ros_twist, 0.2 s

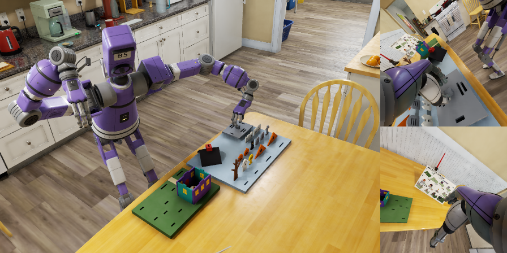R 418 -275 497, 0 0 -100, 99 -15 0, 96, tips 15 -12 123, 21 106 124, 4 106 125, -13 107 122. L 321 555 78, 2 -7 -100, -29 95 -7, 31, tips 14 -24 124, 24 -70 125, 7 -70 125, -10 -40 66. Base. Camera 1500 -505 1111, -71 44 -55, 56 83 -5

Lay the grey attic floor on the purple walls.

right_twist: {linear: {x: 0.000, y: 0.000, z: 0.000}, angular: {x: 0.00, y: 0.00, z: 0.00}}
right_gripper: {position: 0.096}
right_thumb: {thumb_x: 0.000, thumb_y: 0.000, thumb_z: 0.000}
right_index: {index_x: 0.000, index_y: 0.000, index_z: 0.000}
right_middle: {middle_x: 0.000, middle_y: 0.000, middle_z: 0.000}
right_ring: {ring_x: 0.000, ring_y: 0.000, ring_z: 0.000}
left_twist: {linear: {x: 0.003, y: 0.000, z: -0.074}, angular: {x: 0.00, y: 0.00, z: 0.00}}
left_gripper: {position: 0.031}
left_thumb: {thumb_x: 0.000, thumb_y: 0.000, thumb_z: 0.000}
left_index: {index_x: 0.000, index_y: 0.000, index_z: 0.000}
left_middle: {middle_x: 0.000, middle_y: 0.000, middle_z: 0.000}
left_ring: {ring_x: 0.000, ring_y: 0.000, ring_z: 0.000}
cmd_vel: {linear: {x: 0.000, y: 0.000}, angular: {z: 0.00}}
